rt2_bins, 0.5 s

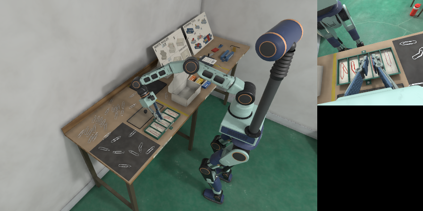R 479 242 93, -60 6 -80, 9 100 0, 15. Base. Camera -38 1096 1186, 37 -61 -70, -86 -51 -2

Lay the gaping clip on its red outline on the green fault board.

0 134 56 187 126 111 171 212 128 128 128
